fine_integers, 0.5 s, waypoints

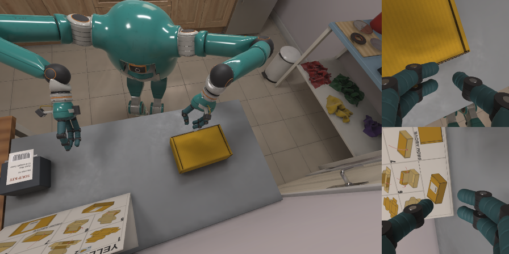R 589 -172 150, 82 15 -55, -54 -10 -84, 28, tips 0 -23 146, 12 22 146, -12 22 147. L 480 253 163, 27 -26 -93, -7 -97 25, 16, tips 0 17 145, 12 -16 147, -12 -16 147. Base. Camera 787 156 798, -41 13 -90, 0 99 15
58906,-17182,15015,-17373,14515,-7862,2766,0,-2287,14572,1152,2219,14618,-1151,2158,14651,47988,25330,16279,28527,-527,4067,1597,0,1714,14549,1152,-1578,14673,-1152,-1607,14662,0,0,0

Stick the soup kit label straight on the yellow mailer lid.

58866,-17137,15053,-17375,14517,-7870,2779,0,-2273,14523,1152,2254,14627,-1151,2104,14634,47941,25350,16301,28520,-524,4095,1608,0,1679,14546,1151,-1553,14672,-1152,-1573,14672,1172,-6192,-1596
